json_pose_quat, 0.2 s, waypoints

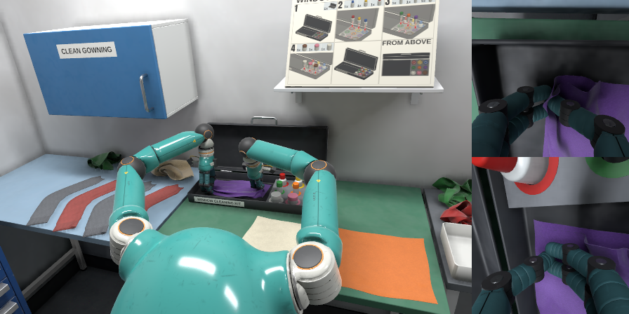R 682 52 22, 47 1 -88, -88 1 -47, 0, tips 0 -4 144, 12 3 146, -12 2 146. L 595 235 25, -10 -1 -100, 99 -3 -10, 0, tips 0 6 143, 12 -6 145, -12 -7 145. Base. Camera -465 -302 698, 85 33 -42, 33 -94 -8
{"right": {"position": [0.682, 0.052, 0.022], "rotation": [0.173, -0.683, 0.690, -0.167], "gripper": 0.000, "thumb": [0.000, -0.004, 0.144], "index": [0.012, 0.003, 0.146], "middle": [-0.012, 0.002, 0.146]}, "left": {"position": [0.595, 0.235, 0.025], "rotation": [0.031, -0.716, -0.696, 0.038], "gripper": 0.000, "thumb": [0.000, 0.006, 0.143], "index": [0.012, -0.006, 0.145], "middle": [-0.012, -0.007, 0.145]}, "base": [0.000, 0.000, 0.000]}

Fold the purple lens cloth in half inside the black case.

{"right": {"thumb": [0.000, 0.003, 0.141], "index": [0.012, -0.002, 0.143], "middle": [-0.012, -0.004, 0.144]}, "left": {"position": [0.596, 0.235, 0.025], "thumb": [0.000, -0.008, 0.136], "index": [0.012, 0.005, 0.140], "middle": [-0.012, 0.005, 0.140]}}
